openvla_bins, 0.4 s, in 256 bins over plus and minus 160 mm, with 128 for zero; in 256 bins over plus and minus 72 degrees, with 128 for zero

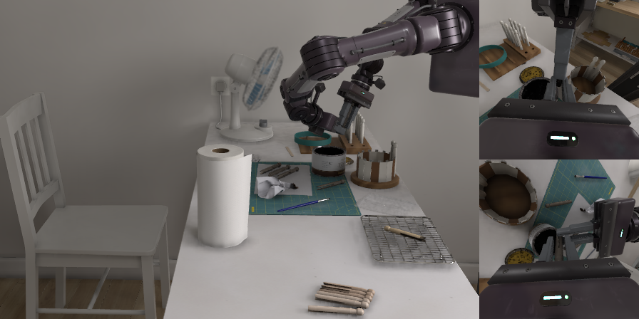R 326 -113 2031, -39 92 1, -75 -31 -59, 21. L 309 -91 2026, 69 30 66, 61 25 -75, 11. Base. Camera 687, 0 -95 -31

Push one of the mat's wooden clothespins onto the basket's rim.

128 128 128 128 128 128 1 129 128 128 128 127 128 60 128 128 128
